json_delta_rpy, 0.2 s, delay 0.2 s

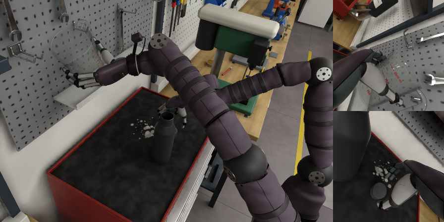R 630 -200 75, 0 0 -100, 98 18 0, 74, tips 15 -3 140, 24 86 140, 6 86 140, -9 33 70, -22 32 62. L 860 69 439, 100 -8 4, -9 -87 48, 109, tips 15 22 138, 21 -102 140, 4 -102 141, -13 -102 136, -28 -101 121. Camera 369 573 826, 28 -71 -65, -89 -45 12

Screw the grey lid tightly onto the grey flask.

{"right": {"grip": 0.67, "ring": {"ring_x": 0.0, "ring_y": 0.0, "ring_z": 1.1}, "little": {"little_x": 0.0, "little_y": 1.1, "little_z": 0.0}}, "left": {"position": {"x": 1.1, "y": 0.0, "z": -4.2}, "rotation": {"roll": -0.1, "pitch": -0.6, "yaw": -1.0}, "grip": 0.82}}
